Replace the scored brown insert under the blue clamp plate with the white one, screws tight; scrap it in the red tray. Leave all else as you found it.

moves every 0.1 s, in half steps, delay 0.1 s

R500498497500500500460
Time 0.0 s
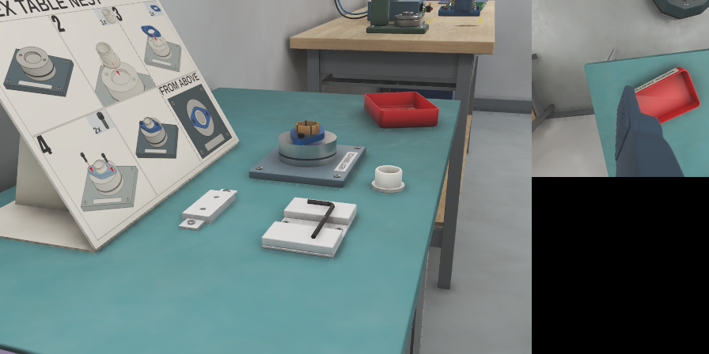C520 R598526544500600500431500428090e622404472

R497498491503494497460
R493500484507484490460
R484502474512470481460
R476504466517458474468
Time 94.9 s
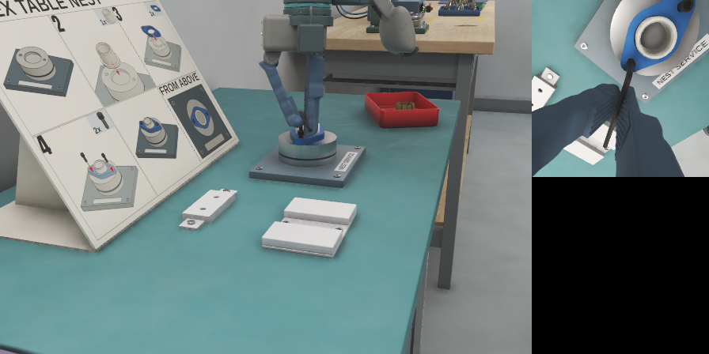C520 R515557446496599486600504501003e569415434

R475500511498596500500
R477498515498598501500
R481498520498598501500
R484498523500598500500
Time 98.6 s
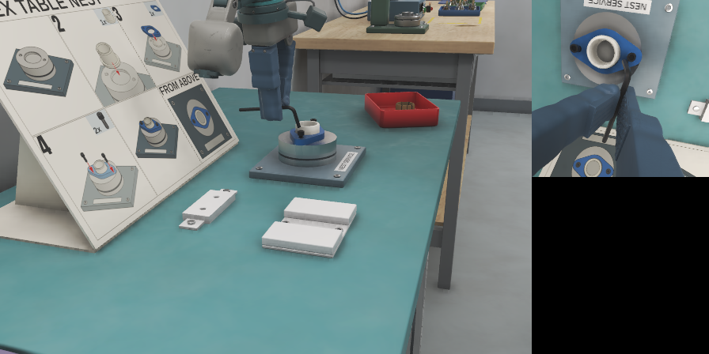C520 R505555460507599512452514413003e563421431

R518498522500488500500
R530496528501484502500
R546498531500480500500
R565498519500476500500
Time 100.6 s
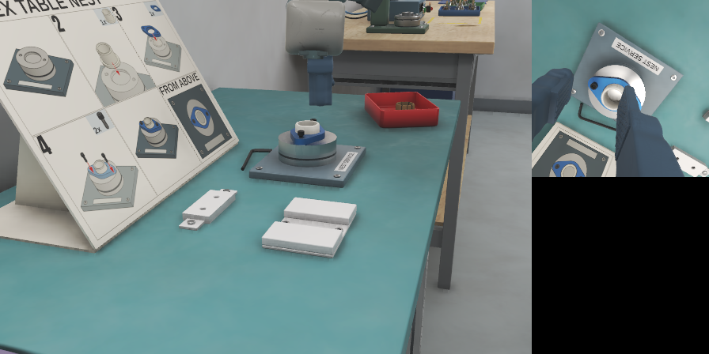C520 R521549460502599512491512401050e574409432

R460480503490438498500
R460482503488436497500
R461482503488436498500
R463484503490438499500
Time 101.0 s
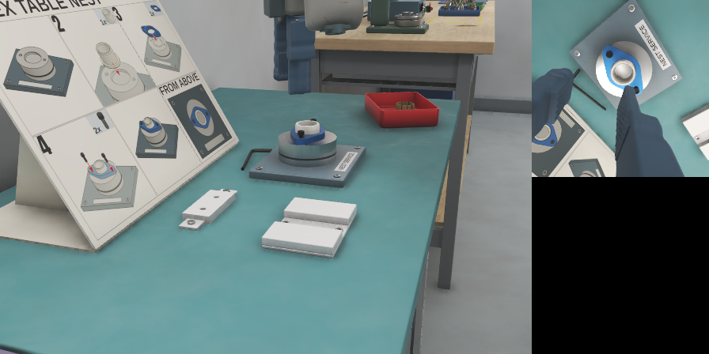C520 R513545461500600505534505406050e573410433

R471486502494450499500
R478488502496464500500
R490492500497480501500
hold
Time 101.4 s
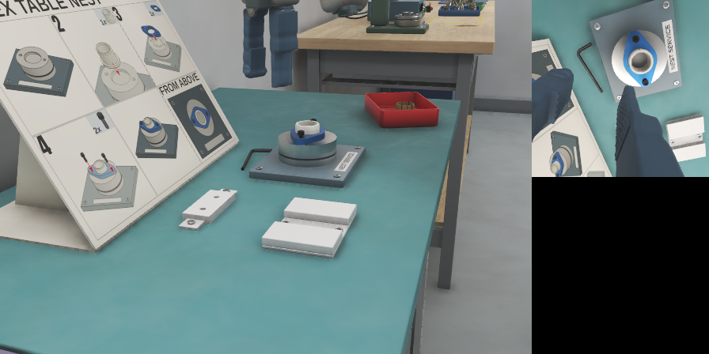C520 R507543461500600500562500422050e571412434

hold
hold
hold
R496500505499512502480
R490506512499526504500
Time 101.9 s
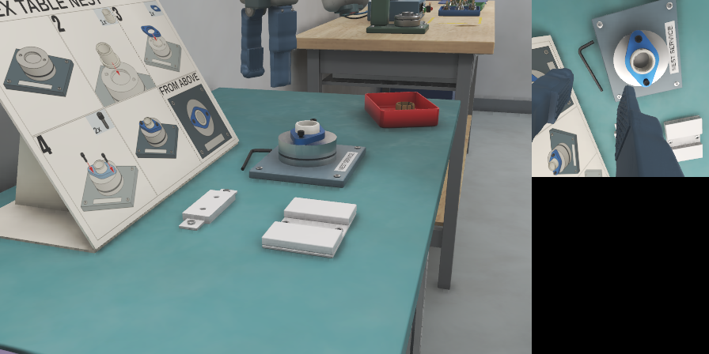C520 R507543462500600500563500422050e571413435

R483512522499540504500
R477516526500552507500
R470518531499562509500
R469522534498568508500
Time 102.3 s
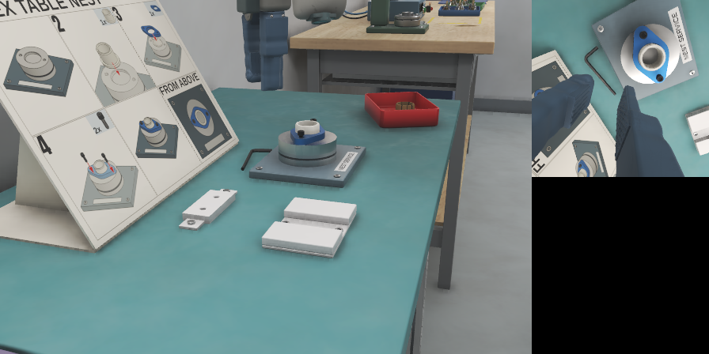C520 R503545465497600500541501409030e569416437

R467522536499570510500
R469524535500568510500
R472526532499560510500
R475532527498550508500
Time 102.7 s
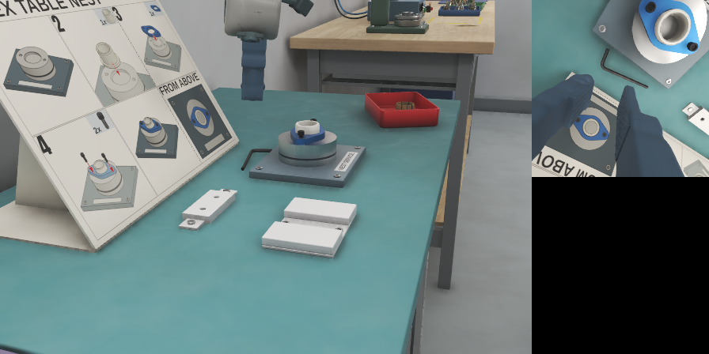C520 R496551472492600502494501400030e566423441

R479540522499536506500
R483548515501524504500
R488552508
R491550503
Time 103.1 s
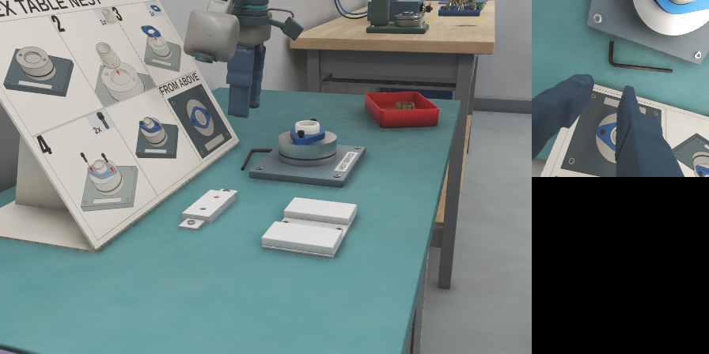C520 R491559477489599504466500406030e562431444

R494540502
R498528501501500502500
R501512502
R503502501
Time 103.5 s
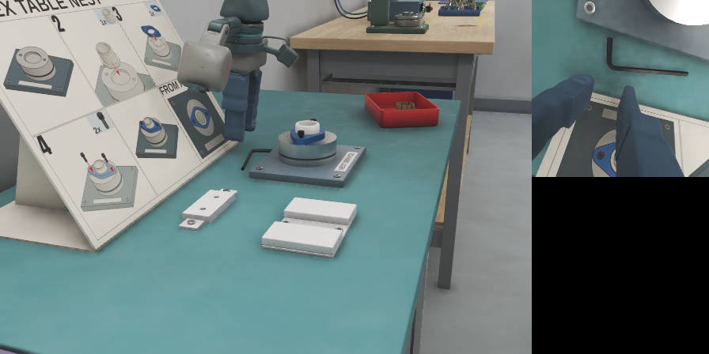C520 R489568478489599504465500406030e559438445

hold
hold
R509502490500494500500
R517508483500488500500
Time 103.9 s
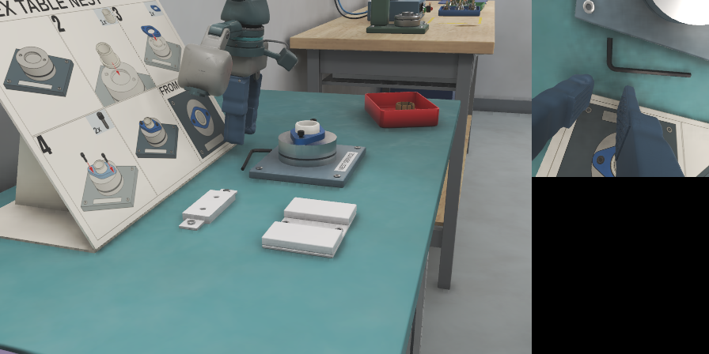C520 R489569478489599504465500406030e559439445

R520512480500484500500
R519512481501486502500
R513510488500490500500
R507508494
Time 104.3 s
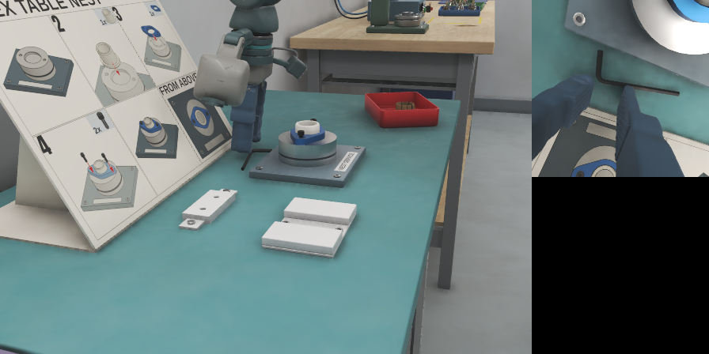C520 R493572474488599503475500403030e559438444

R502506500
R502504500
hold
hold
R505502503
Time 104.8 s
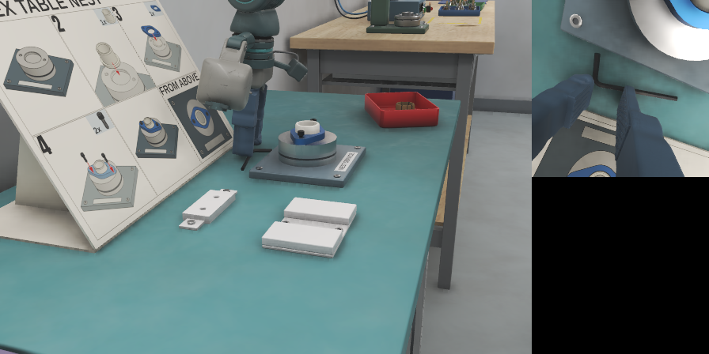C520 R492573474489599503476500403030e559438444

R508502506
R511502512
R516502515
R517502512
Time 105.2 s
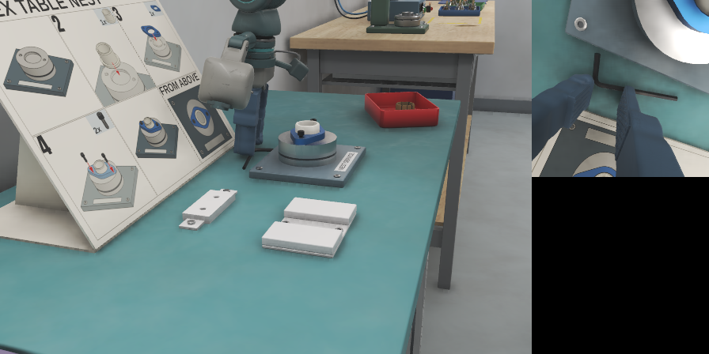C520 R493573475488599503475500403030e559438445

R518502506
R516502500
R516502498
R516502496
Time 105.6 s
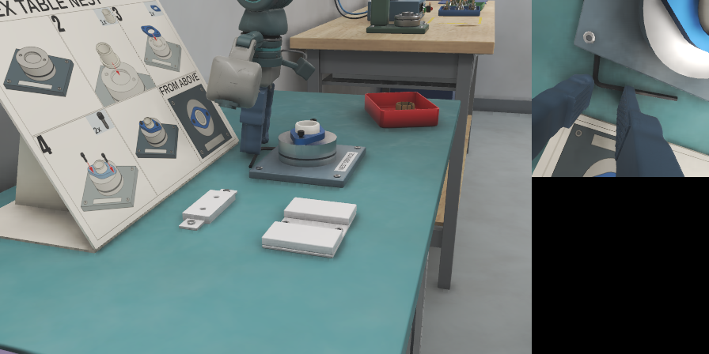C520 R496573476488599503475500403030e560437446

R516502496
R512500497
R508496498
R504490501
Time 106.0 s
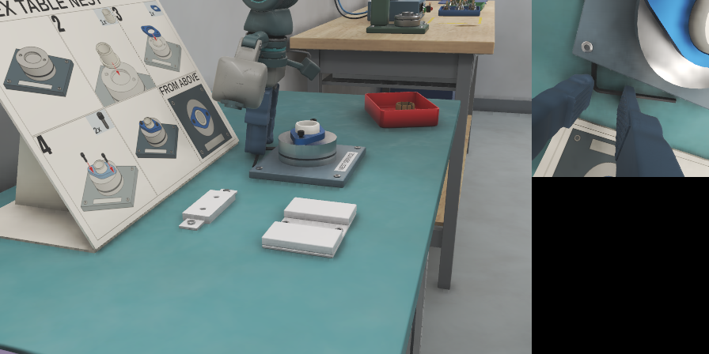C520 R497573476488599503475500403030e561436446

R499486506
R494486518
R487490532
R484494537
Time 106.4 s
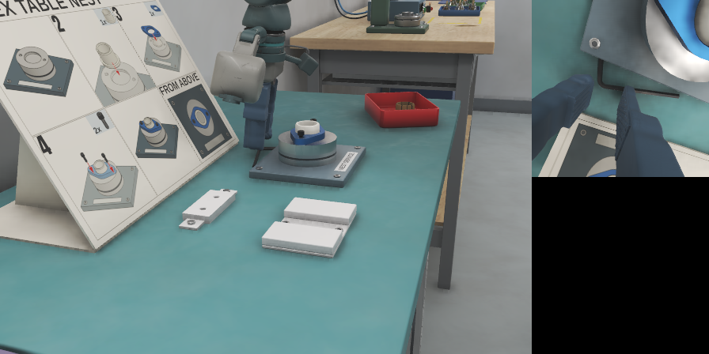C520 R496571478489599503475500403030e561435446

R486498534
R493500522
R499500513
R501498506500500502500
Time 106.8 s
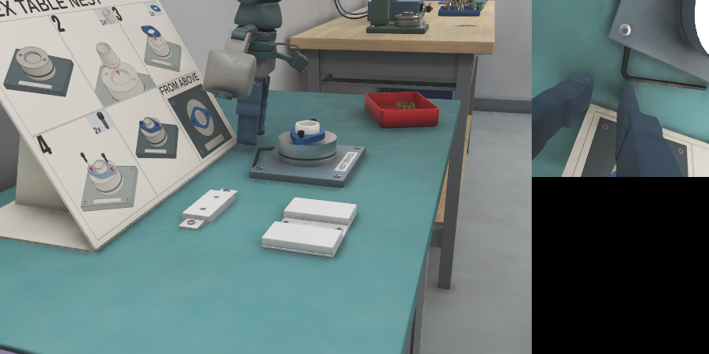C520 R494571484489599503475500403030e561439449

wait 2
R502498500
hold
R502500500
R504504501
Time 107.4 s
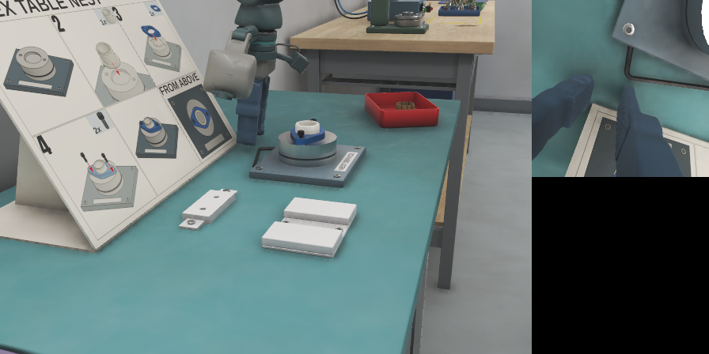C520 R493571484488599503475500403030e561440450

R504508501
R506508501
R506504499
R508500498
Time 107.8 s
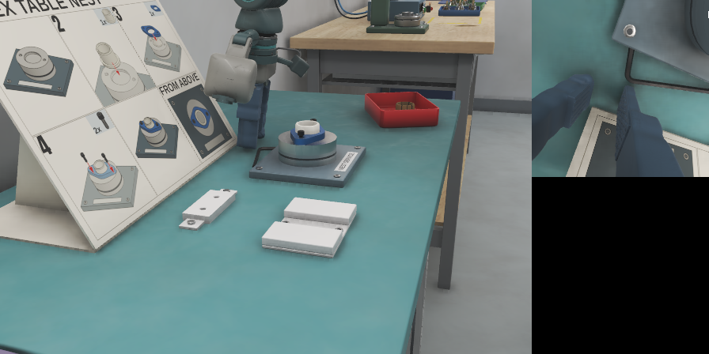C520 R494573484488599503475500403030e561441450

R507498496
R507496496
R505496495
R503496495
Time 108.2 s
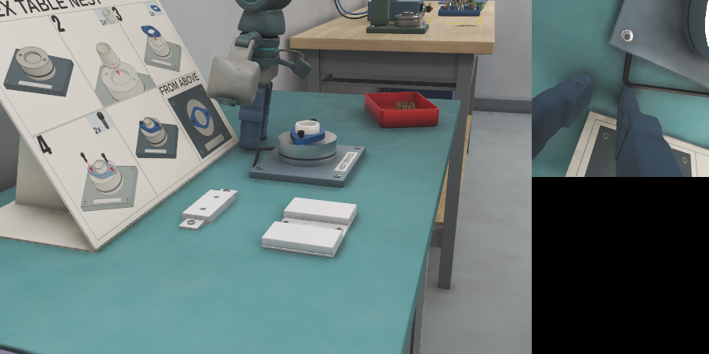C520 R495574484488599503475500403030e561440450

R503498495
hold
hold
hold
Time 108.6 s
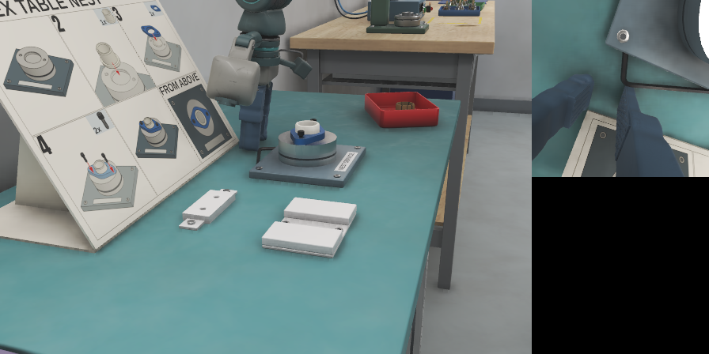C520 R495573483488599503475500403030e561440449

hold
R506496499
R506494499
R506490499
R506488499
R506486499
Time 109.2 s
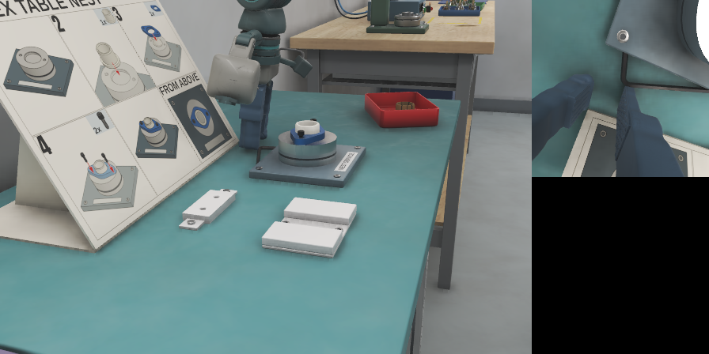C520 R495573483488599503475500403030e561439449

R508484498
R508484498
R510484498
R510488498
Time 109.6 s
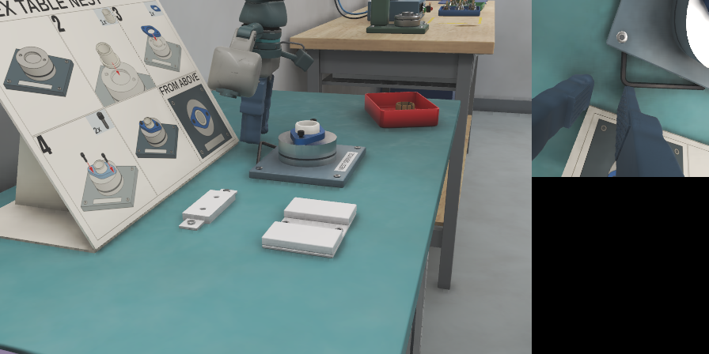C520 R495570483488599503475500403030e562437449

R510488498
R510490498
hold
hold
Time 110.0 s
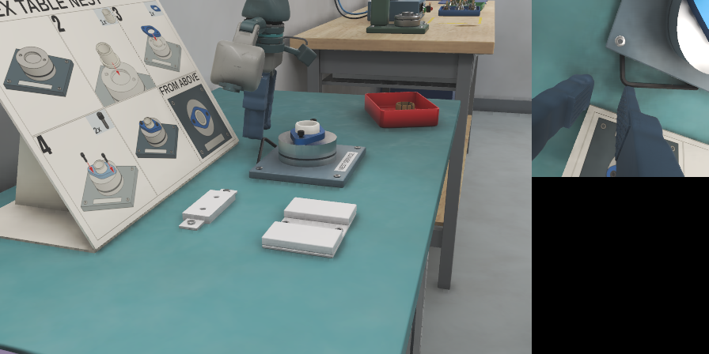C520 R496568482488599503475500403030e563435449

hold
R506496499
R510494498
R513492495
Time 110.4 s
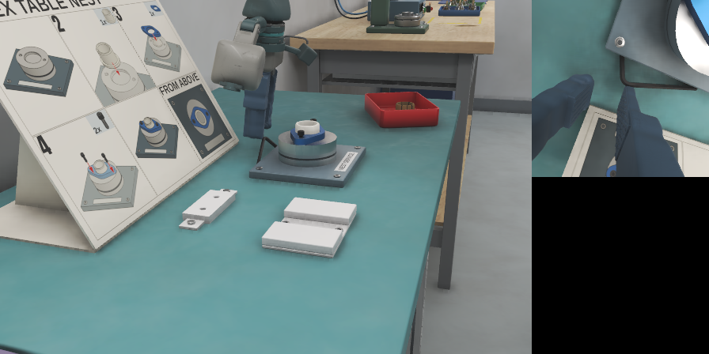C520 R497568482488599503475500403030e563435449

R513492495
R513494495
R514496497
R516498496
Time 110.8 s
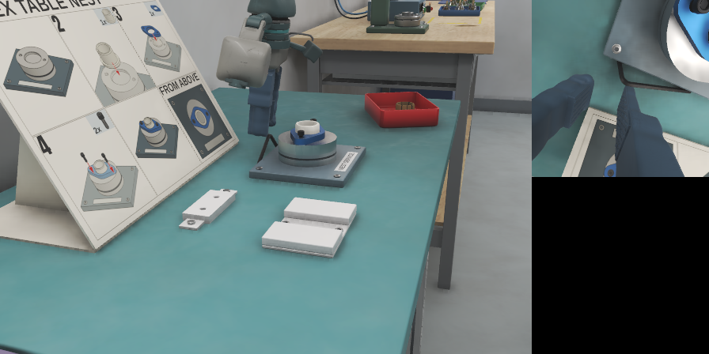C520 R499567481488599503475500403030e564433448

R514498497
R512500497
R510500498
hold
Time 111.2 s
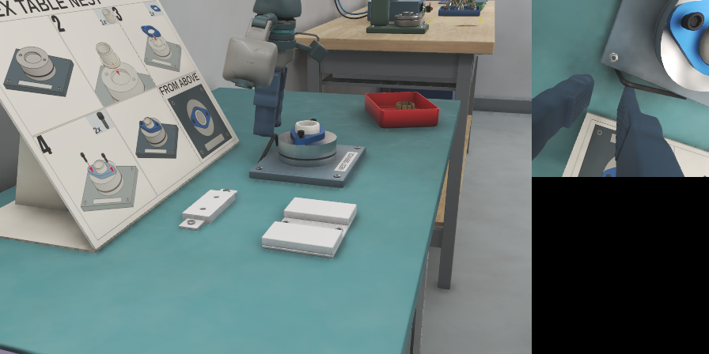C520 R501567481488599503475500403030e565431448

R505496497
hold
R504496499
hold
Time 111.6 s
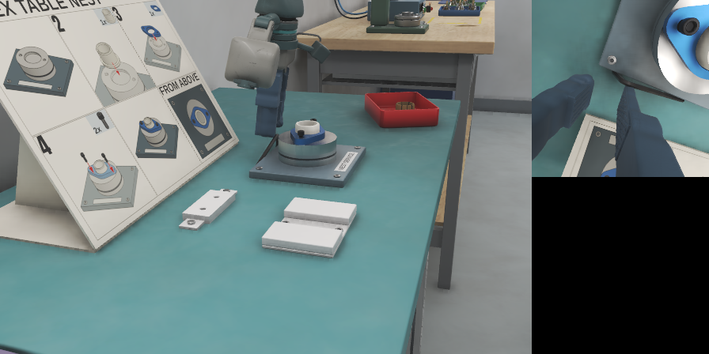C520 R502567480488599503475500403030e565431448

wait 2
R498490500
R495480503500500500488
R493462504
R495448505504496501500
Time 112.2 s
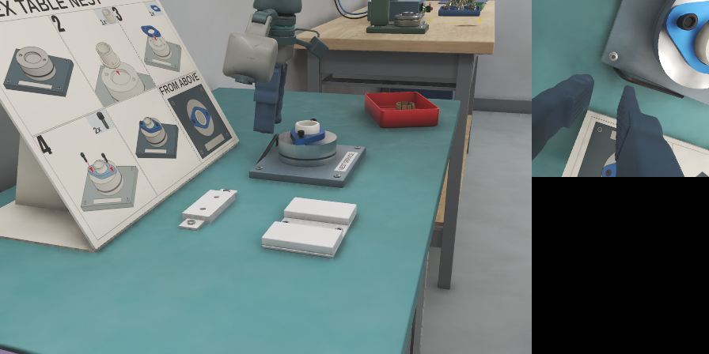C520 R501565481488599503475500403030e565430448

R499444506514492505500
R505454505523488511500
R506470499524494526500
R503484493521502539500
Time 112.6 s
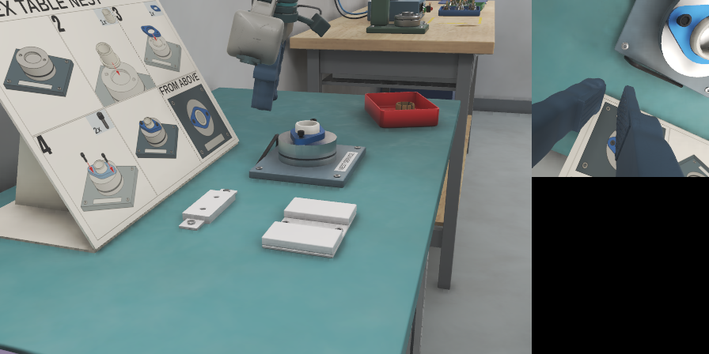C520 R500555482482598513481509402018e568422444

R502492489510506539500
R503494495505508532500
R504494501500510524500
R504496497498508523500
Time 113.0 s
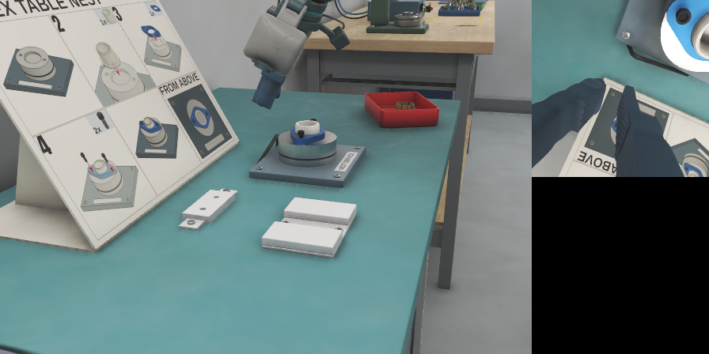C520 R501554481460589521474511404018e572416443

R502496491497508523500
R504496493495506524500
R505494497497498530500
R505490494497486538500
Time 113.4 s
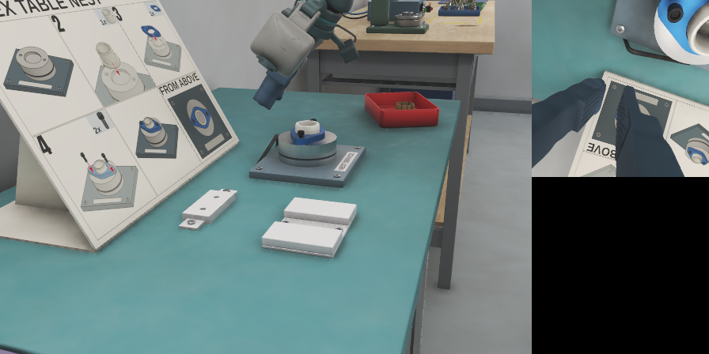C520 R500553480447582522468504406018e573415444

R502490487497464540500
R499488482497444534500
R501492479500430527500
R503492479503422524500
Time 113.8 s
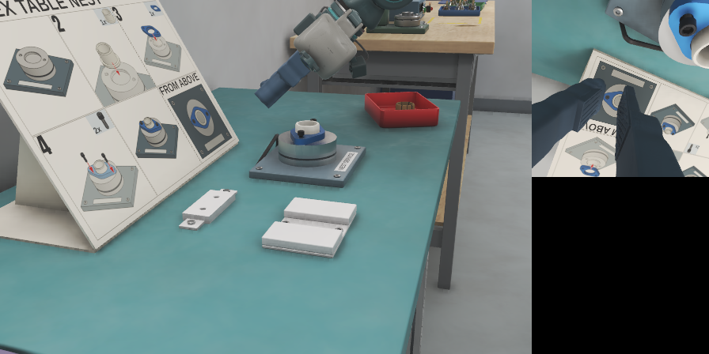C520 R500551478426567502495497400018e576419453

R506494480506416520500
R509496481510412516500
R515498482513410511500
R519502483518408505500
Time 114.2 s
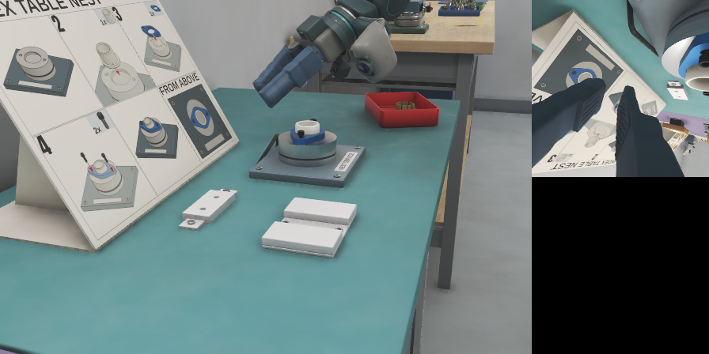C520 R501551473429558461551505414018e580428466

R521510489521414497500
R520520497522426493500
R514530502519448493500
R509538501511470496500
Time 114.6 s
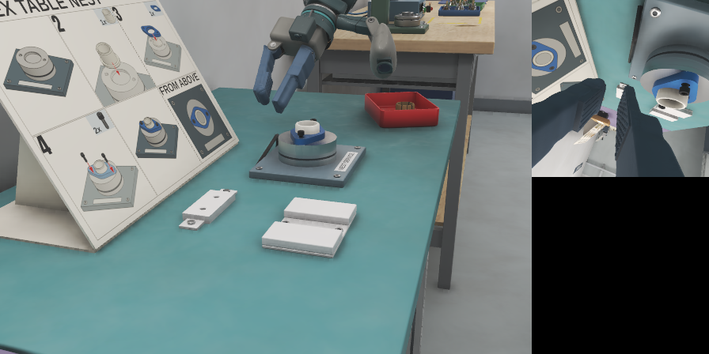C520 R505553471460566436589512456018e577437470

R504538499506486498500
R504532499
R502518500
hold
